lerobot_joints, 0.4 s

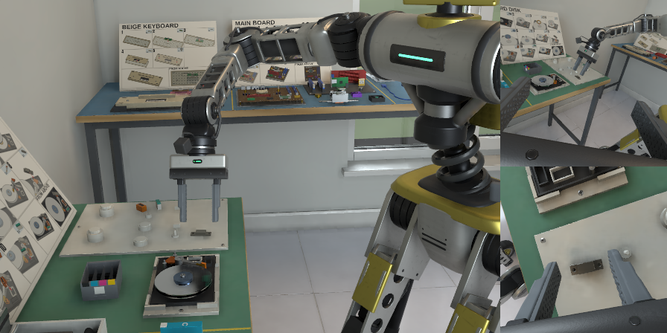R joints 66 75 -87 116 -99 51 -15, 403 -261 847, 23 33 -91, 82 -57 0, 52. L joints -27 39 54 121 -41 92 -62, 255 302 1074, 26 -96 -10, -96 -26 -3, 110. Torso joints 407. Base. Camera 845 663 1327, -49 -80 -35, -85 53 -3
{"right_j1.pos": 65.8, "right_j2.pos": 74.6, "right_j3.pos": -87.5, "right_j4.pos": 115.5, "right_j5.pos": -98.6, "right_j6.pos": 50.9, "right_j7.pos": -15.3, "right_grip.pos": 47, "left_j1.pos": -27.3, "left_j2.pos": 38.7, "left_j3.pos": 53.8, "left_j4.pos": 120.8, "left_j5.pos": -40.9, "left_j6.pos": 92.3, "left_j7.pos": -61.6, "left_grip.pos": 100, "t1.pos": 407.3, "forward.pos": 0.0, "left.pos": 0.0, "turn_left.pos": 0.0}

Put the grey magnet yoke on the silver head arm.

{"right_j1.pos": 64.2, "right_j2.pos": 73.9, "right_j3.pos": -88.1, "right_j4.pos": 114.5, "right_j5.pos": -99.7, "right_j6.pos": 49.1, "right_j7.pos": -16.0, "right_grip.pos": 45, "left_j1.pos": -27.3, "left_j2.pos": 38.7, "left_j3.pos": 53.8, "left_j4.pos": 120.8, "left_j5.pos": -40.9, "left_j6.pos": 92.3, "left_j7.pos": -61.6, "left_grip.pos": 100, "t1.pos": 407.3, "forward.pos": -0.3, "left.pos": 0.0, "turn_left.pos": 0.0}
